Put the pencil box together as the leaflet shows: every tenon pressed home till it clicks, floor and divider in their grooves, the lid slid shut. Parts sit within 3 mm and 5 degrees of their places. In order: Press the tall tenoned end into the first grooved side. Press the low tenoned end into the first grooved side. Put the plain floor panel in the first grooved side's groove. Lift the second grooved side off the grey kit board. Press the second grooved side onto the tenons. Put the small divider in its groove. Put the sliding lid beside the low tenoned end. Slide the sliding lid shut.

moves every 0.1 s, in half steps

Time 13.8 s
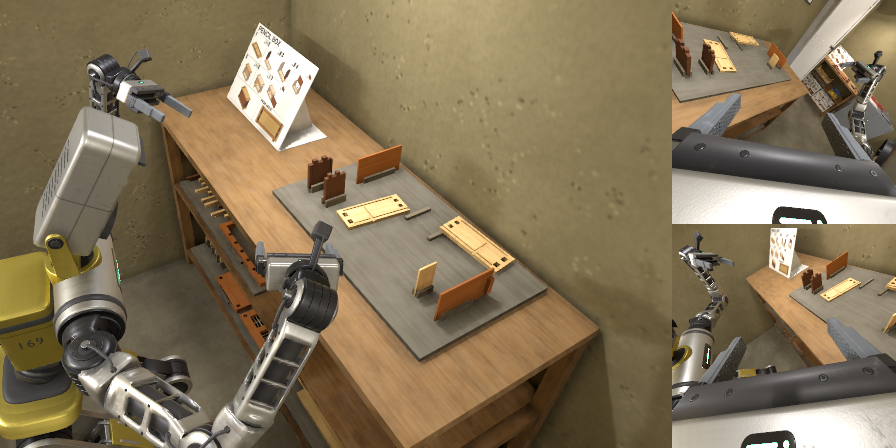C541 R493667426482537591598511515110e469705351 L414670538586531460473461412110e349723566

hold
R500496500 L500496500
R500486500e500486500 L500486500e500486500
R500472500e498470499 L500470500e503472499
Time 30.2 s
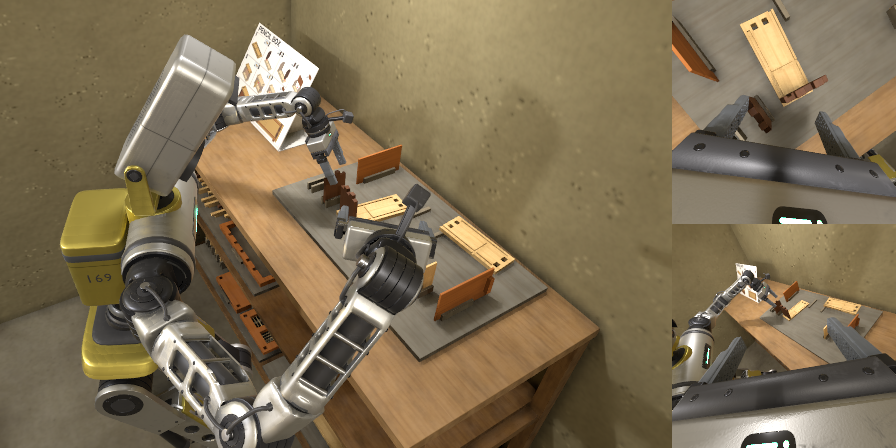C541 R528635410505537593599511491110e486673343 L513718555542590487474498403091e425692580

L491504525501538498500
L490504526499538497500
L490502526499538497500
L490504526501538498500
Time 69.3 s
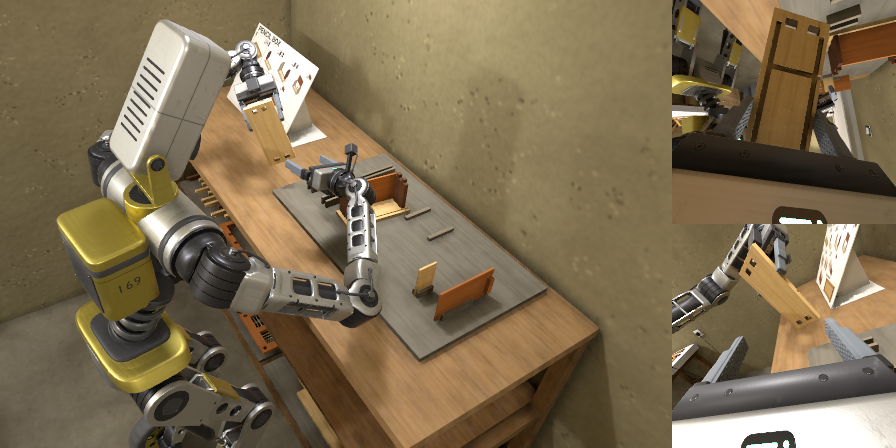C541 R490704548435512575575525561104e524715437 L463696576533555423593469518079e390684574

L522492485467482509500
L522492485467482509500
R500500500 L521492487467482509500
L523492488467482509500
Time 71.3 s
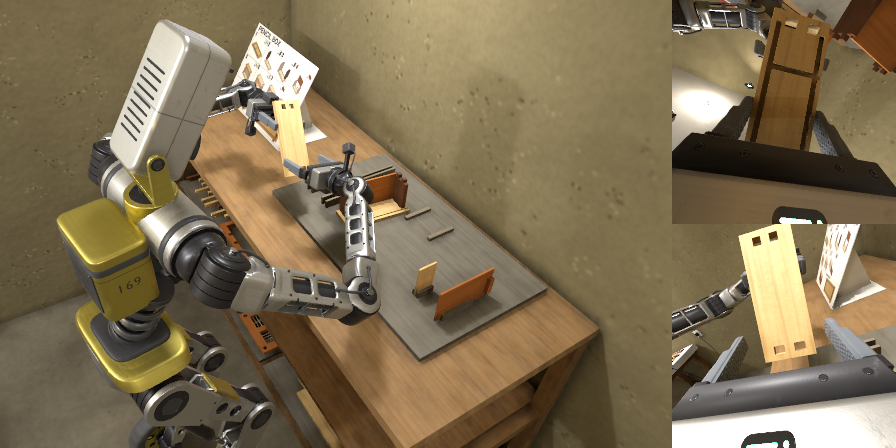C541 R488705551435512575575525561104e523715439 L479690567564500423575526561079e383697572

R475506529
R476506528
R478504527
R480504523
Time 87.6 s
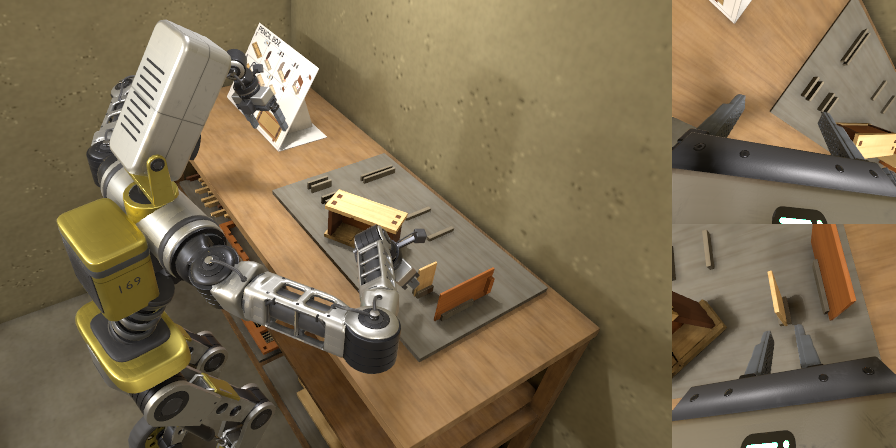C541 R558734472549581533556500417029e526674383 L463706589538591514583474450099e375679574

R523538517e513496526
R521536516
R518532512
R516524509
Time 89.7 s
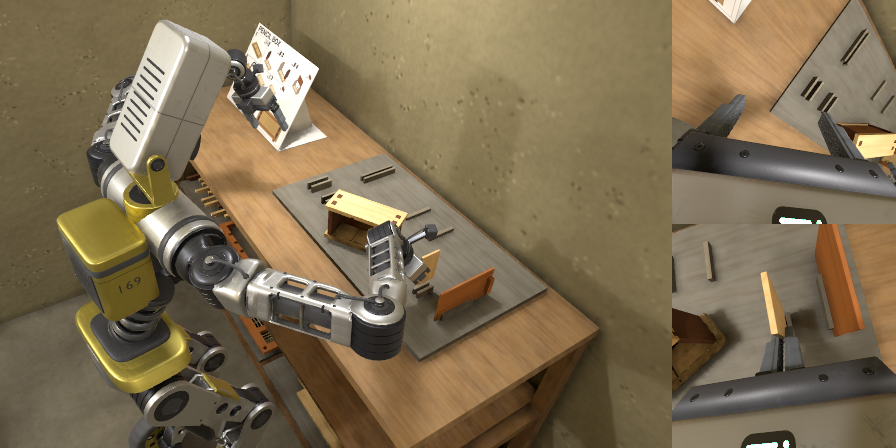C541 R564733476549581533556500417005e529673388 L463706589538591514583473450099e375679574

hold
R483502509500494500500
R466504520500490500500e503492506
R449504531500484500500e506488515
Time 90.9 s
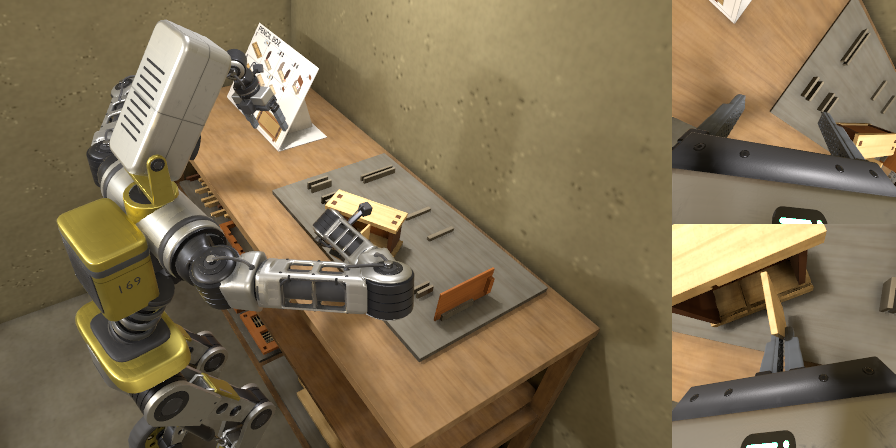C541 R525737498532581550584500446005e534670406 L463706589538591514583474450099e375679574

R437518543502478501500e507504554
R457520536500484500500e505502549
R479518525500490500500
R492510514
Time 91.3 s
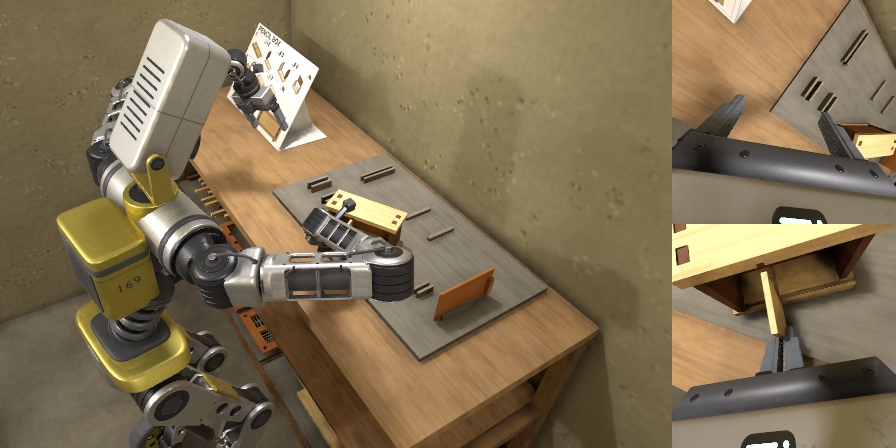C541 R517741505526581553590500456005e535671416 L463706589538591514583474450099e375678574

hold
hold
R501500498
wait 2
R503500506
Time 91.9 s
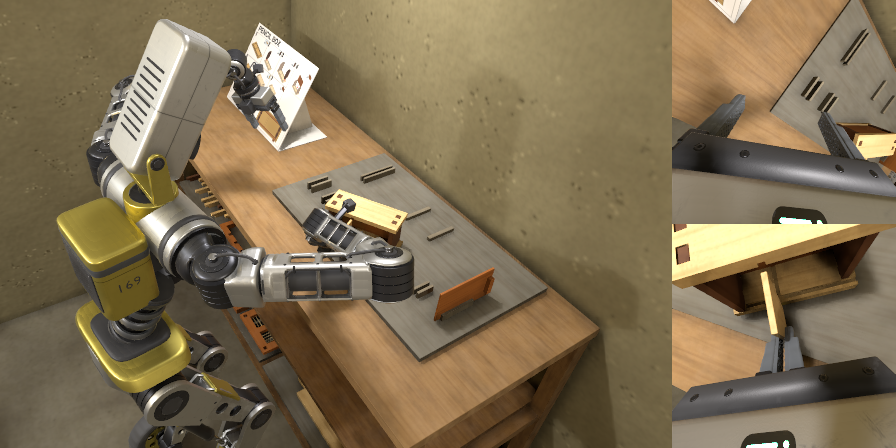C541 R517741505526580553590500456005e535672416 L463706589538591514583473450099e375679574

R505500512
R507500513
R507500513
R507500513
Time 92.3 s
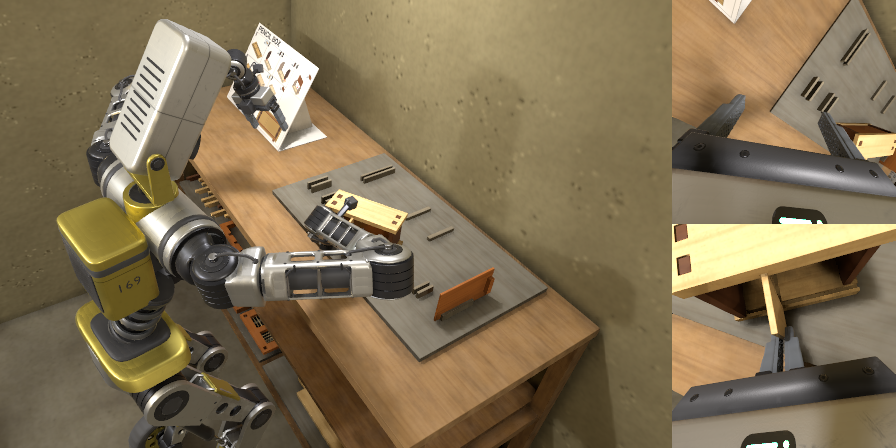C541 R518741508526581553590500456005e535672418 L463706589538591514583474450099e375679574

R506500510
R506498510
R506498510
R503500506
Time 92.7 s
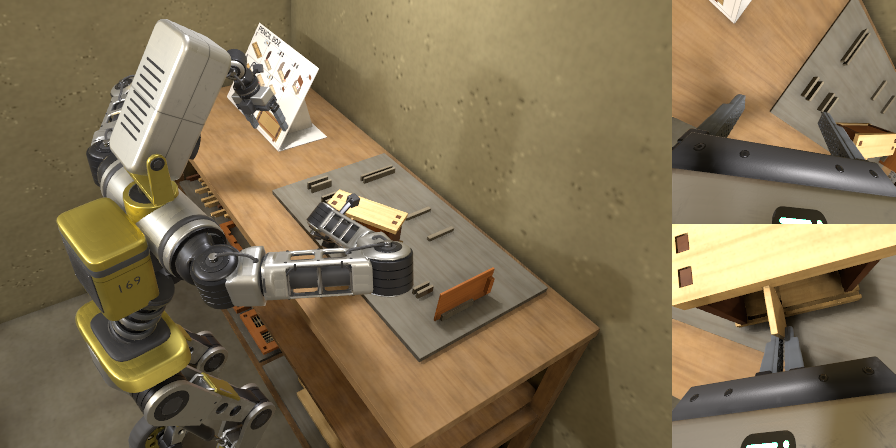C541 R520741510526581553590500456005e535672420 L463706589538591514583474450099e375679574

R501500503
hold
hold
R506500510
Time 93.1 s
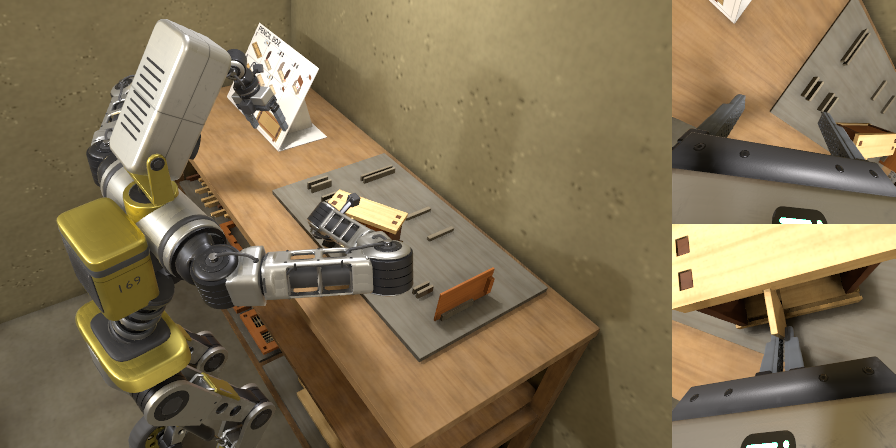C541 R520741511526580553590500456005e535672420 L463706589538591514583473450099e375679574

R511500522
R514500528
R514500528e497492521
R514500528
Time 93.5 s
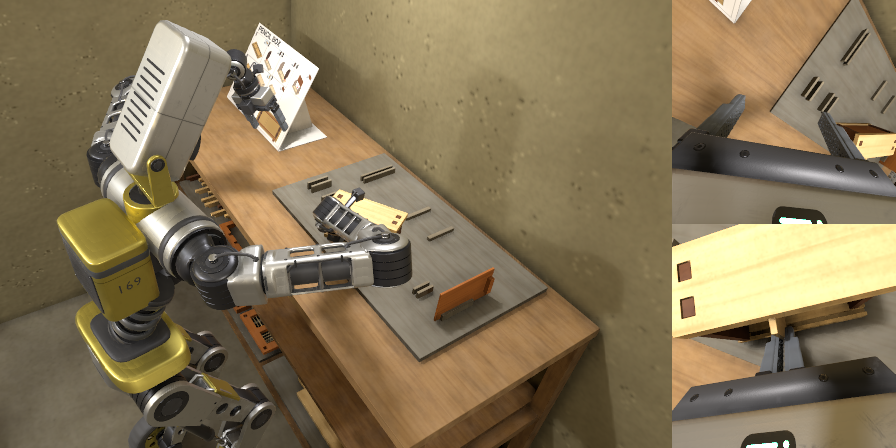C541 R523741517526581553590500456005e535671425 L463706589538591514583473450099e375679574

R512500527
R511500522
R507500516
R506500510
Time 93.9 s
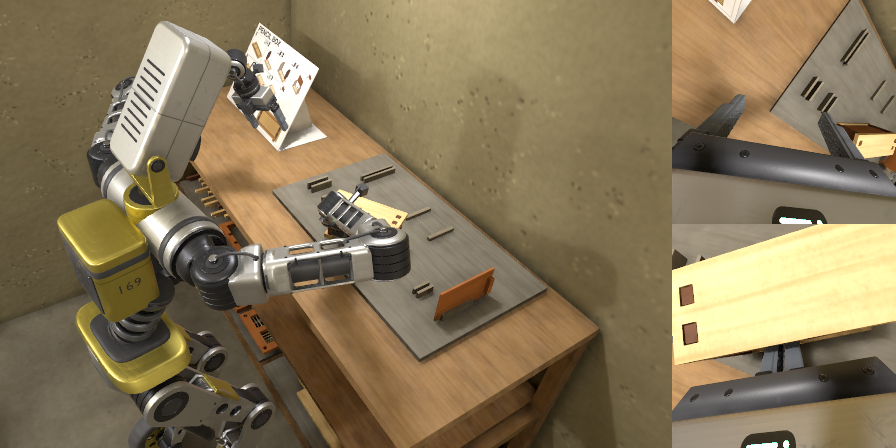C541 R525741521526581553590500456005e534671428 L463705589538591514583473450099e375679574

R502500508
R502500505
hold
hold
hold
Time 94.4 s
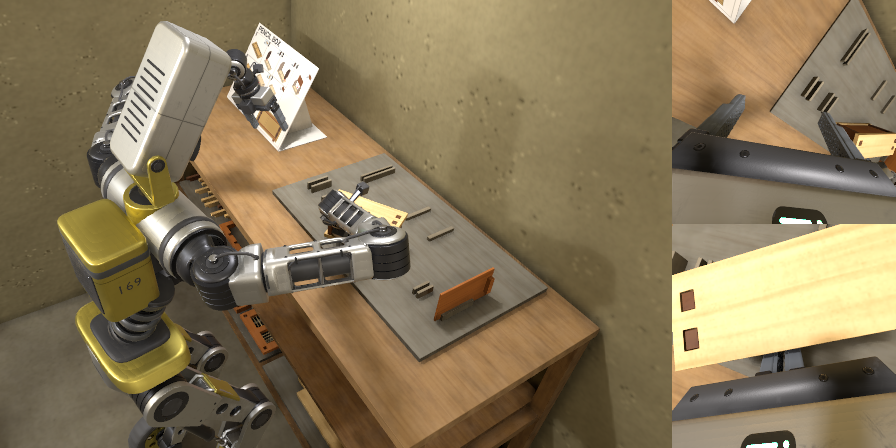C541 R525741522526581553590500456005e534671429 L463706589538591514583473450099e375679574

R500500500500498500520
hold
hold
hold
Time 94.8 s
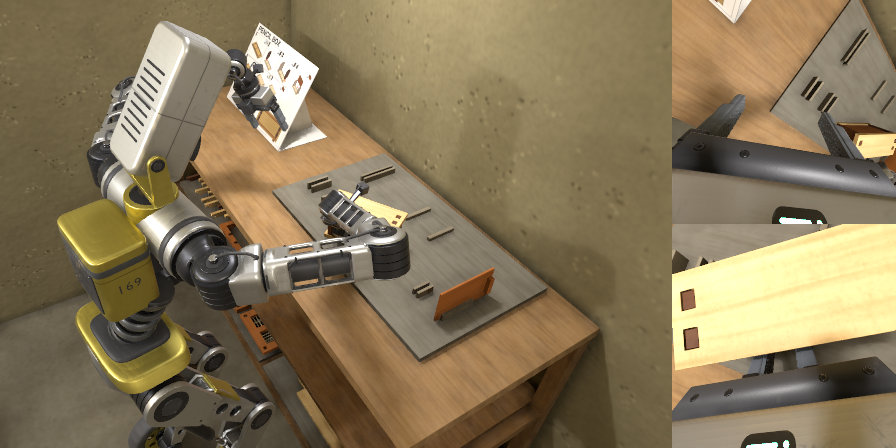C541 R525741522526581553590500456025e534671429 L463706589538591514583473450099e375679574

R498492495
R493478484
R485464469500502500505
R477456455500504500500e499472465
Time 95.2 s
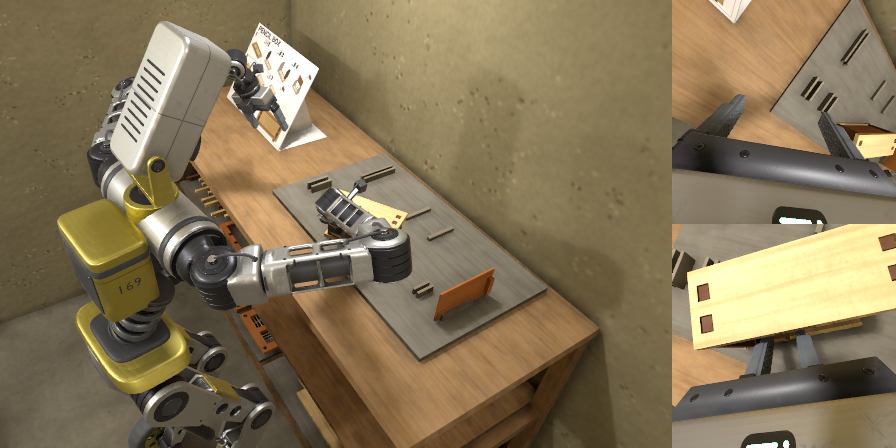C541 R523736517526580553590500455030e534669425 L463706589538591514583473450099e375679574

R486460439497508501500
R508474420496512503500
R534486414495514504500
R555488421495516504500e489498412
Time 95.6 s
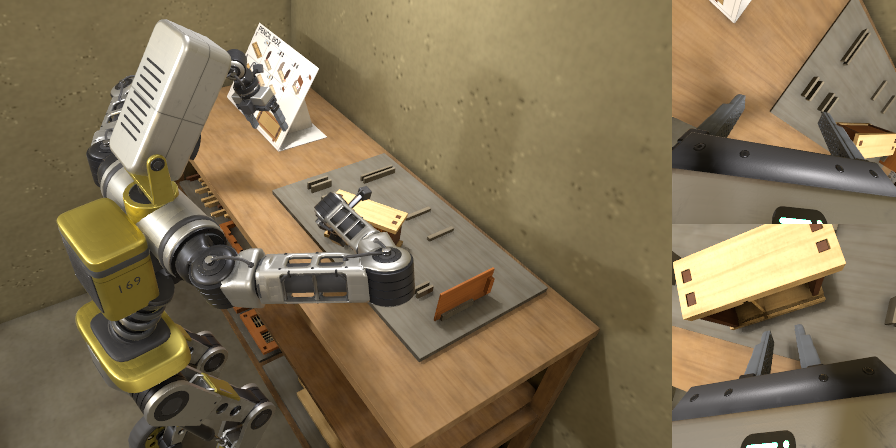C541 R527730500529582549585501447030e534666410 L463706589538591514583473450099e375679574

R569488429496516503500
R575486434496516503500
R581486437496516503500
R584486444496516503500
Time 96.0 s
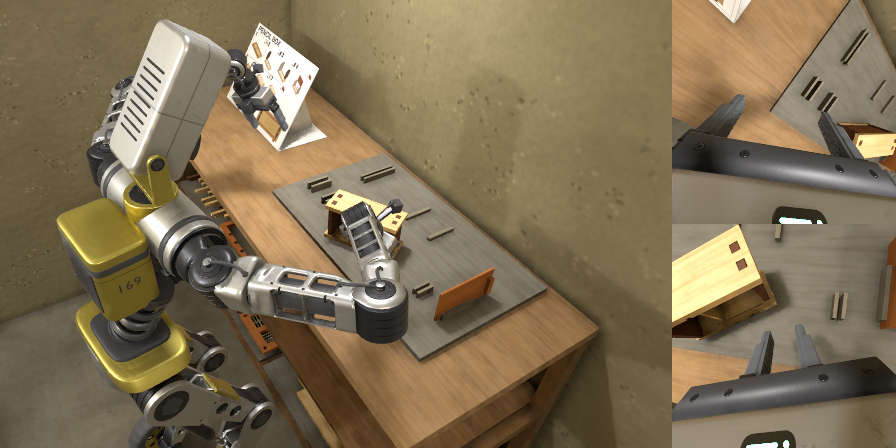C541 R544727486533584543578501438030e530668393 L463706589538591514583473450099e375679574

R585486446496518503500
R585486449496518503500e487504470
R588488453496516503500e491498483
R591488459496516503500
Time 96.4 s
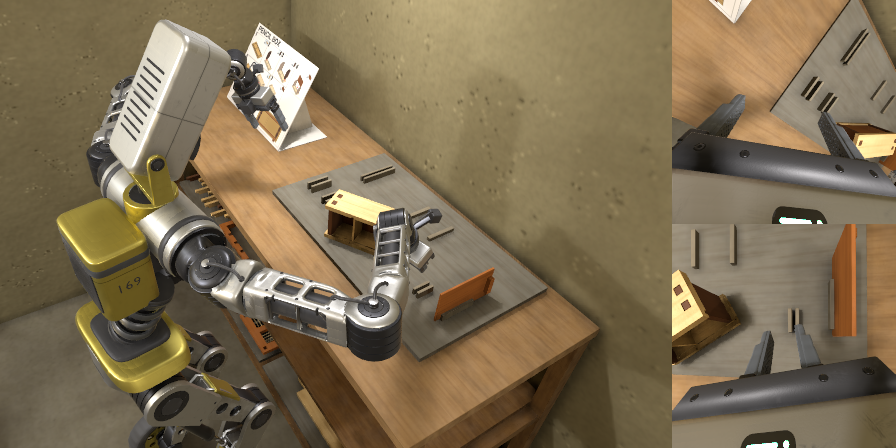C541 R563724475536586537570501428030e527669385 L463706589538591514583473450099e375679574

R594488463496516503500
R594488467496516503500
R592488478496516503500
R587490491496514503500
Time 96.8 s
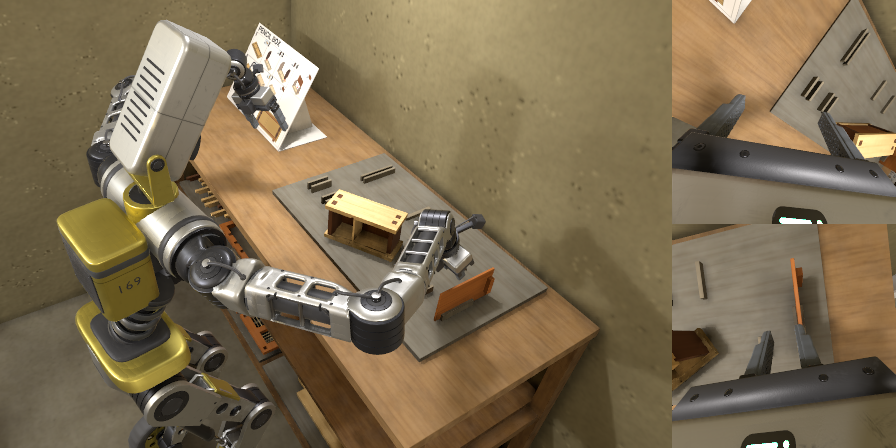C541 R583721469538588530560501420030e528669388 L463705589538591514583473450099e375679574

R572494501496512503500
R552496509497510501500
R529498509
hold
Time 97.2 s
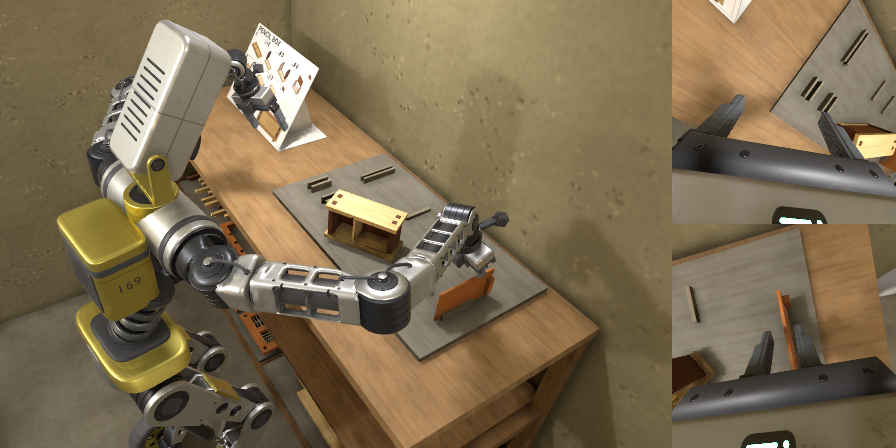C541 R593721471538589526556500417030e531667397 L463706589538591514583474450099e375679574

hold
R500500500
hold
R503508502
R509520505e503498511
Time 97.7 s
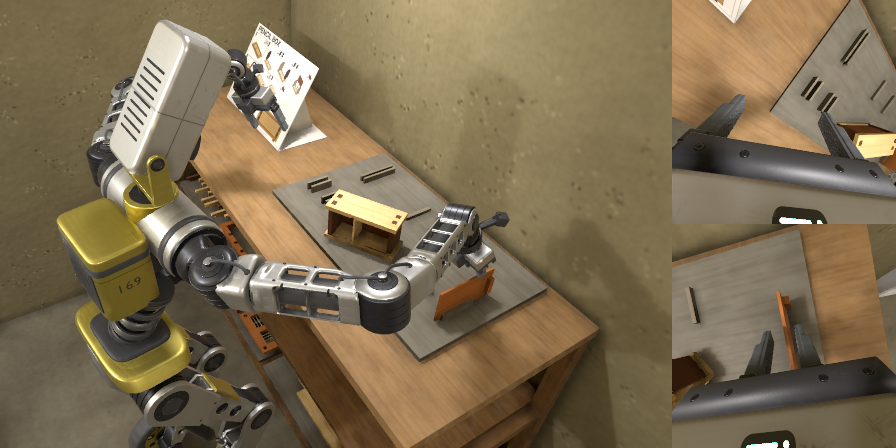C541 R594721471539588526556500417030e531668397 L463705589538591514583473450099e375679574

R514530508
R517536511
R517540511
R515534510
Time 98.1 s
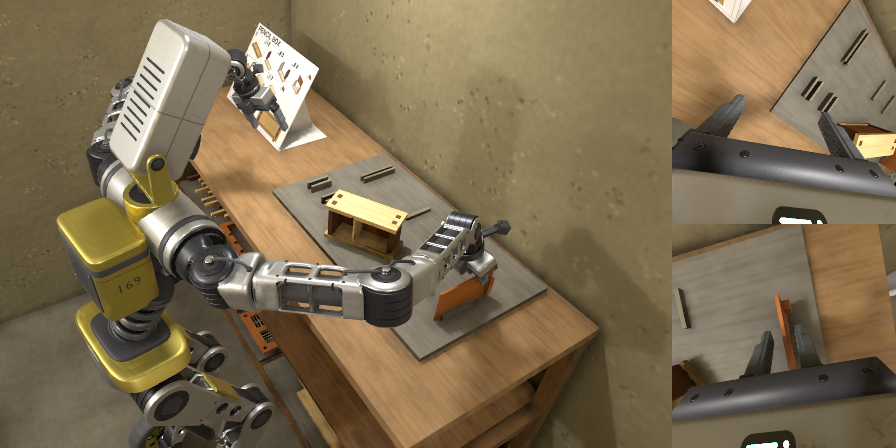C541 R597729473539588526556500417030e533669402 L463706589538591514583474450099e375679574

R512526507
R510520508
R506514506
R503508502
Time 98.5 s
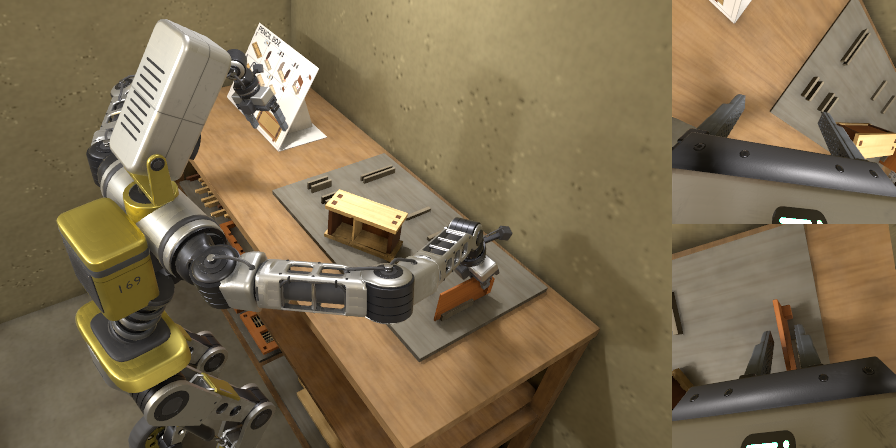C541 R599734475539588526556500417030e534671405 L463706589538591514583474450099e375679574

hold
hold
R500498500500502500470
hold
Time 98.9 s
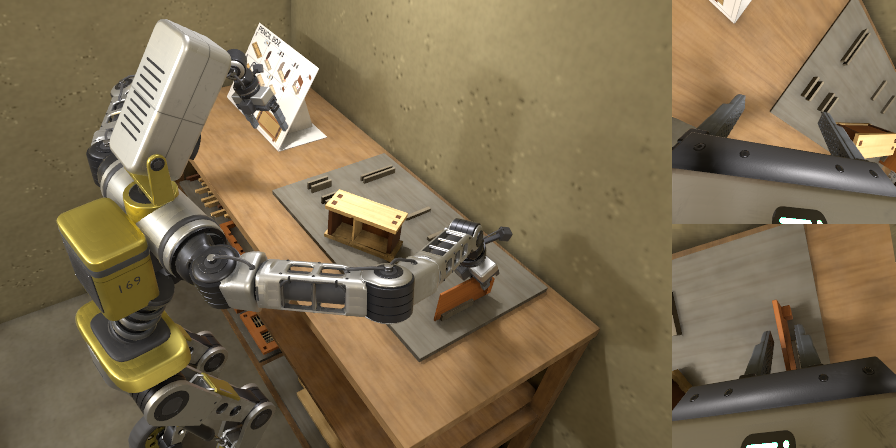C541 R599734475539588526555500417022e534671405 L463706589538591514583473450099e375679574

hold
hold
R500494500
R500484500
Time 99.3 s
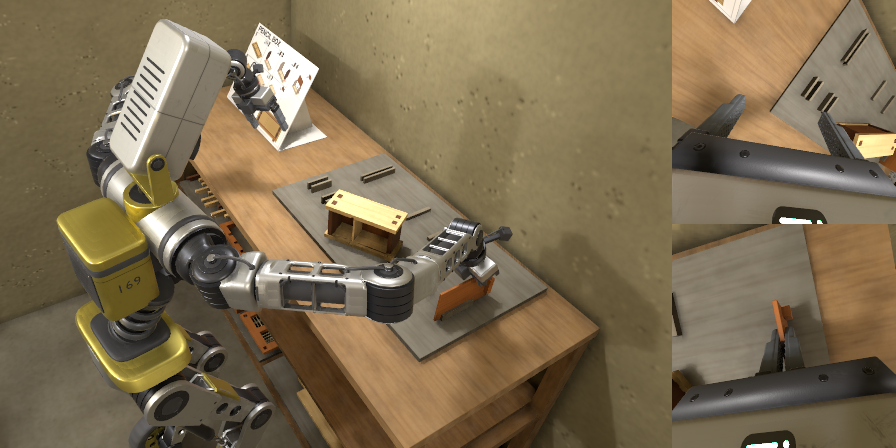C541 R599733475539588526555500417005e534671405 L463706589538591514583474450099e375679574

R500470500
R500462500
R500462500
R500470500
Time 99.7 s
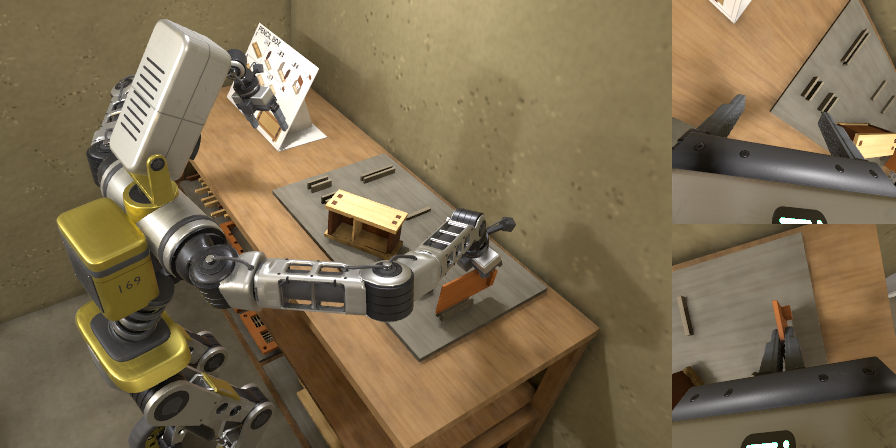C541 R599726475539588526555500417005e533669404 L463706589538591514583473450099e375679574

R500482500
hold
hold
R500500500
hold
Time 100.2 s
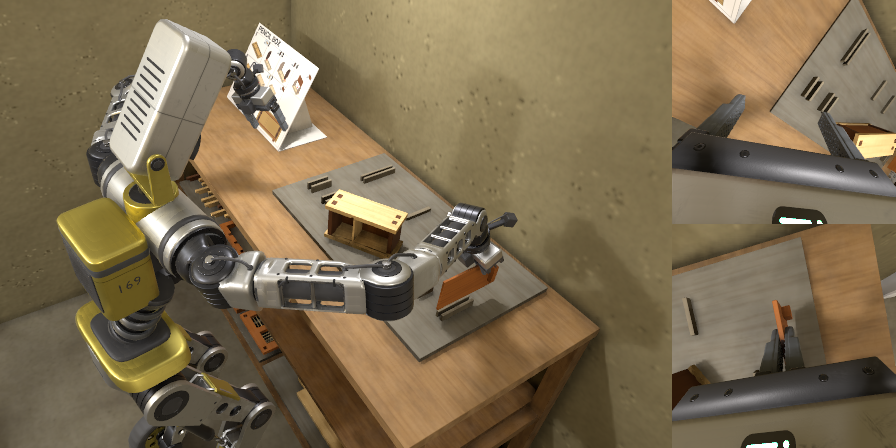C541 R599724475539588526555500417005e533668404 L463706589538591514583473450099e375679574

R498500503498502499500
R493500508498510499500
R490498513500518500500
R487498520500526500500
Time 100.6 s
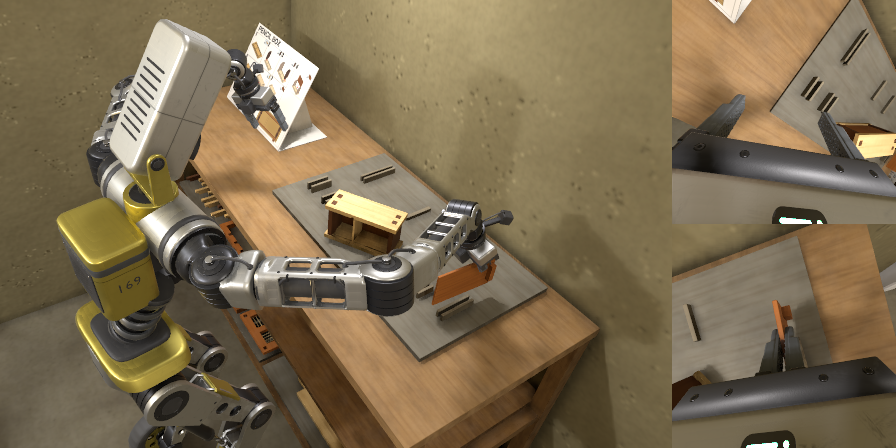C541 R598724477542588522547500412005e533667406 L463706589538591514583474450099e375679574

R483496523500532500500
R481496526500536500500e500482537
R481496526500536500500e499478543
R479498525500536500500
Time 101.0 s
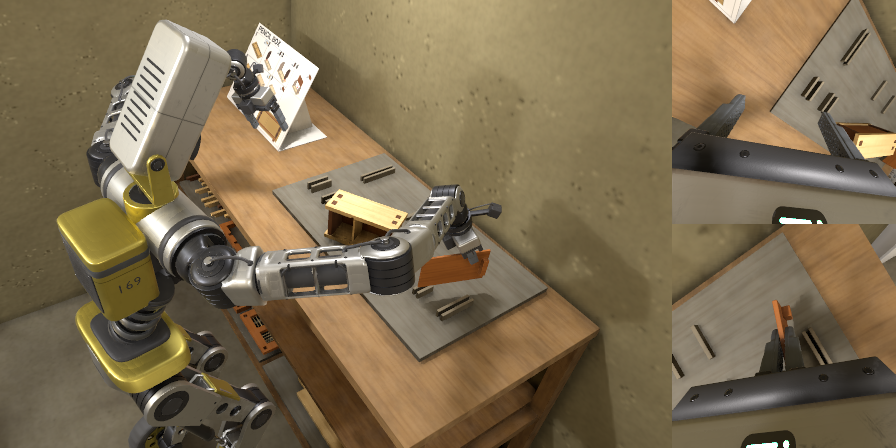C541 R594723482546588510522500402005e533664413 L463706589538591514583474450099e375679574

R478500522500536500500
R478506522500536500500
R478510522500536500500
R478512520500534500500
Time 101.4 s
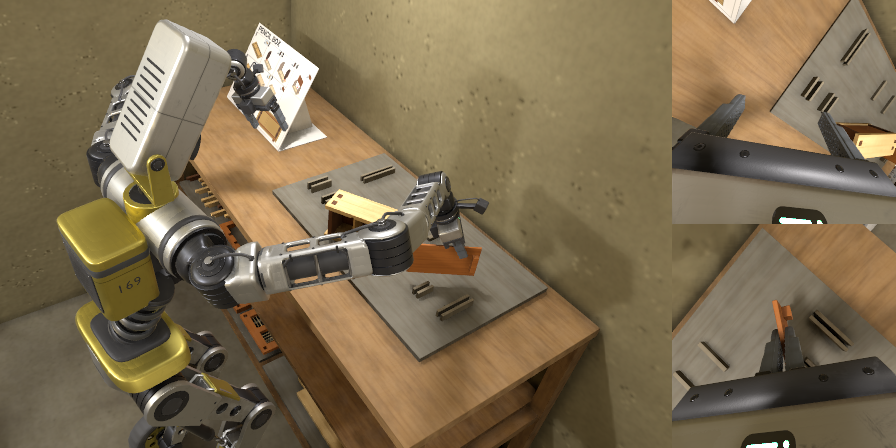C541 R589725487547588497494500400005e533662423 L463706589538591514583474450099e375679574

R477516517500534500500
R476520514500536500500
R477522512500536500500
R478524511499532502500
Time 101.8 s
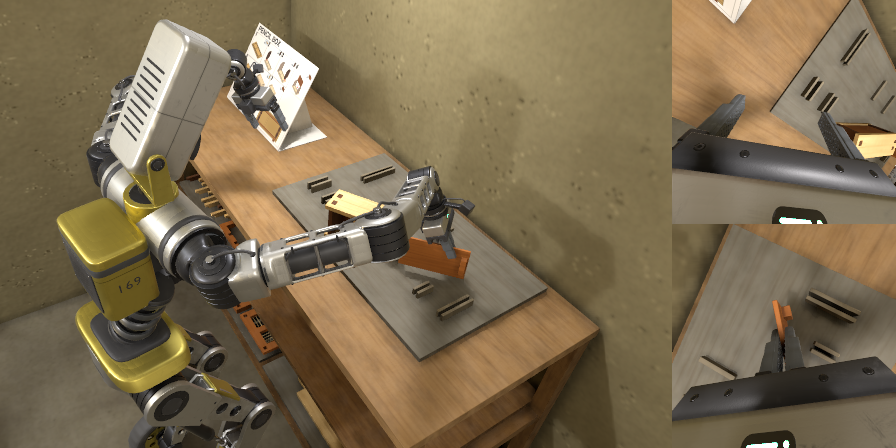C541 R584729490545588485468500405005e532664433 L463706589538591514583474450099e375679574

R483520509500526500500
R488514505500520500500
R493508501500512500500
R497504501
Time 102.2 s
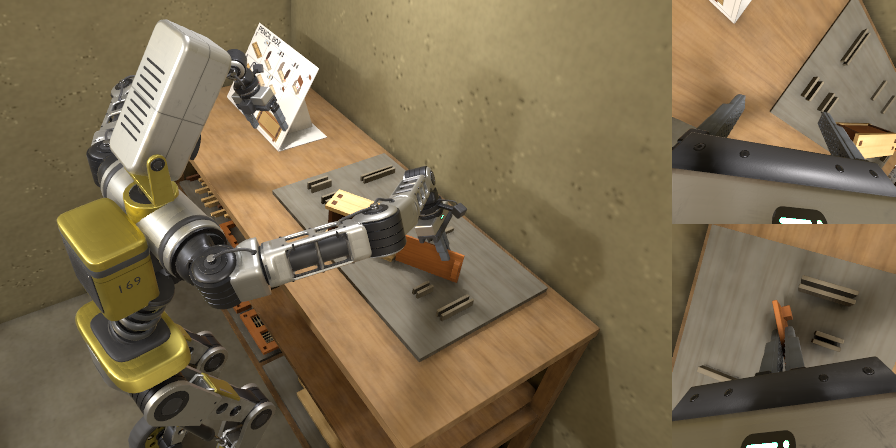C541 R581732491542588479456500410005e531666438 L463706589538591514583474450099e375679574

hold
hold
hold
R494498503
R486496508
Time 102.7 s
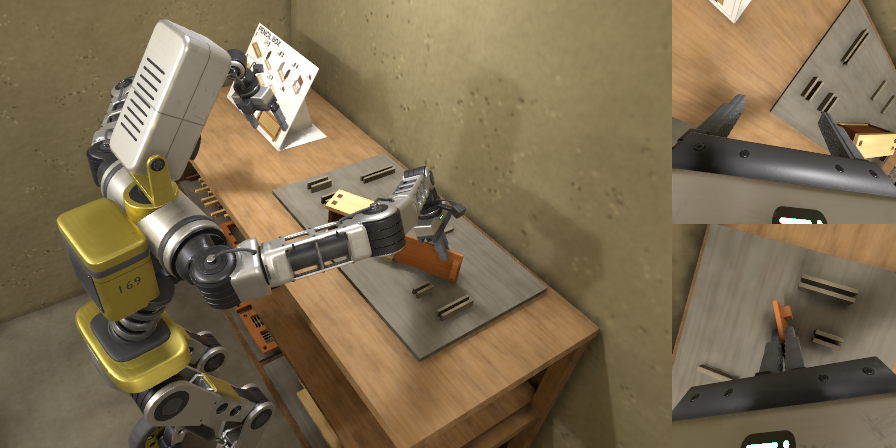C541 R581732492542588479456500410005e531666438 L463706589538591514583474450099e375679574

R485496510
R486498508
R484500507
R484500507
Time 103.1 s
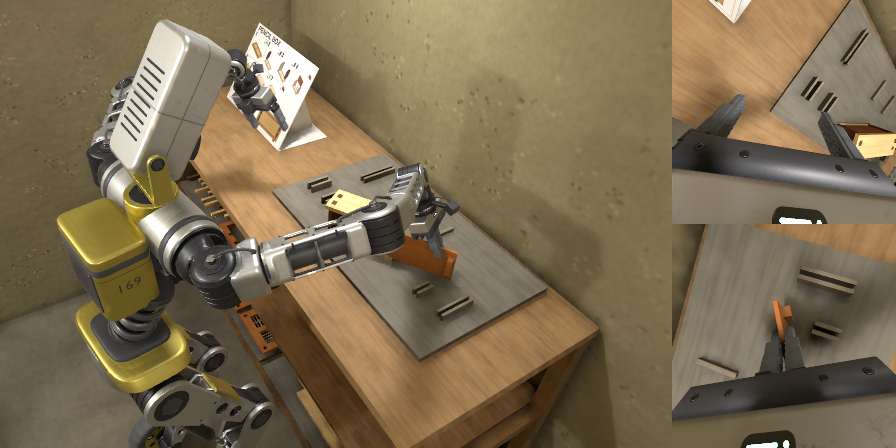C541 R577732493543588479456500410005e531665439 L463706589538591514583474450099e375679574

R487500507
R487500507
R487500507
R487500507
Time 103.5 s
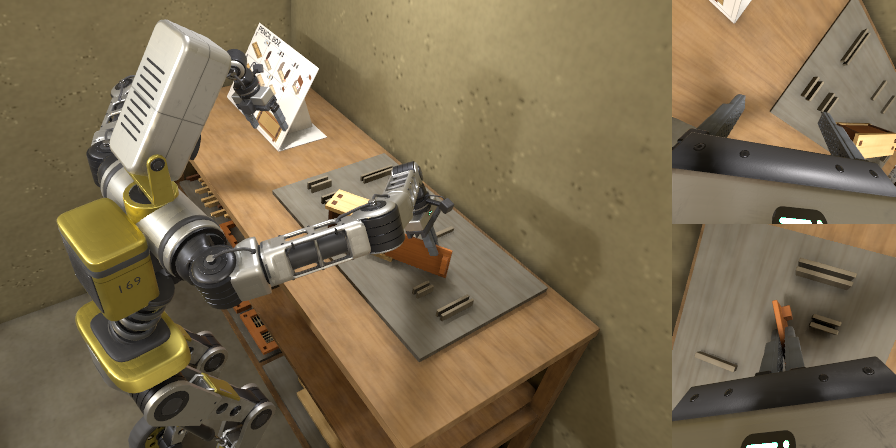C541 R574732495542588479456500410005e531665439 L463706589538591514583473450099e375679574

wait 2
R500500500
hold
R497500501
R484500507
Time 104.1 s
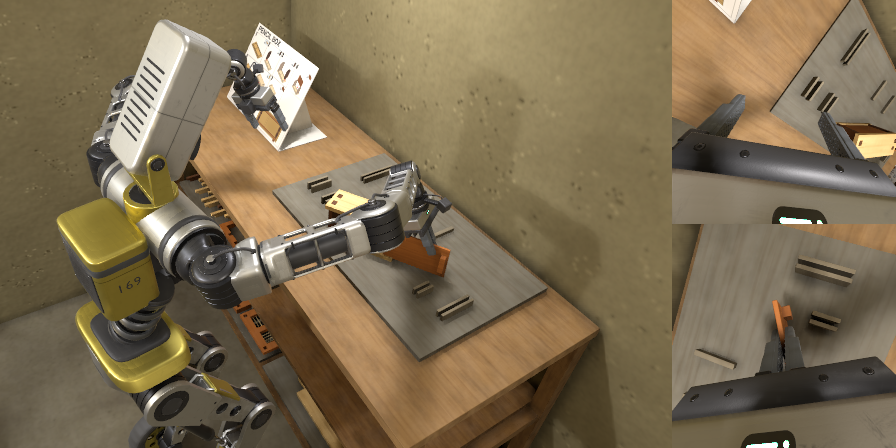C541 R573732495542588479456500410005e530664440 L463706589538591514583474450099e375679574

R472500514
R463500518
R460500519
R463500518
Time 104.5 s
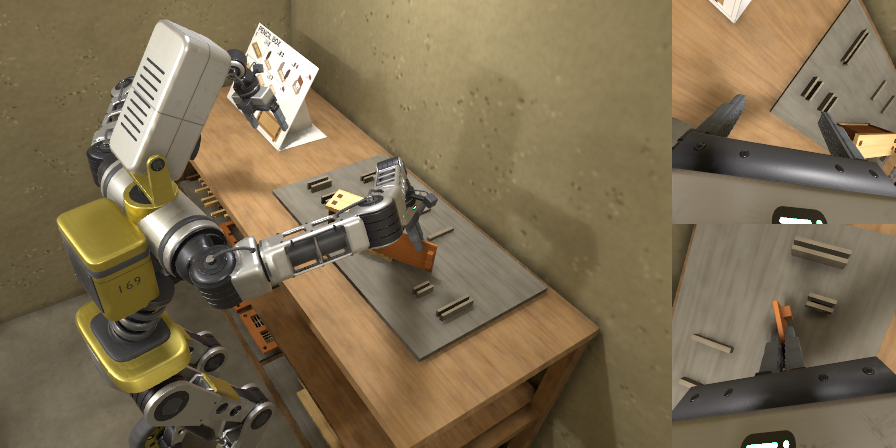C541 R565732499543588479456500410005e530664442 L463706589538591514583474450099e375679574

R468500517e491490516
R474500513
R483500509
R493500505
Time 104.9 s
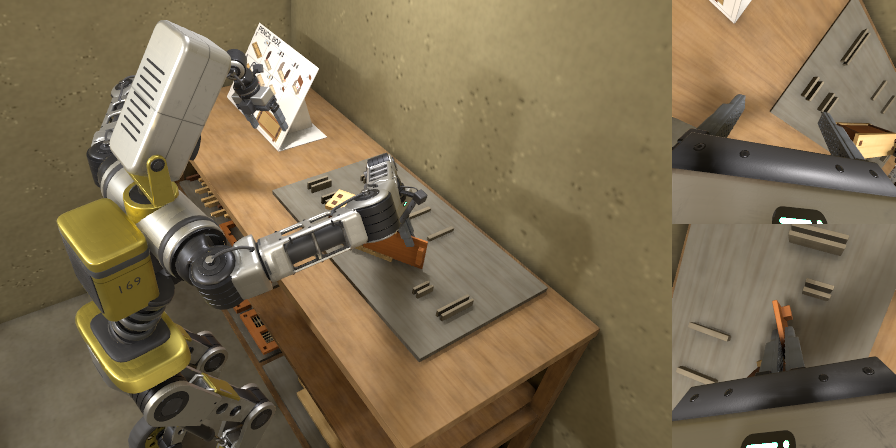C541 R560732502542588479456500410005e528662444 L463706589538591514583473450099e375679574

R497500501
hold
hold
R500500500500500500520
hold
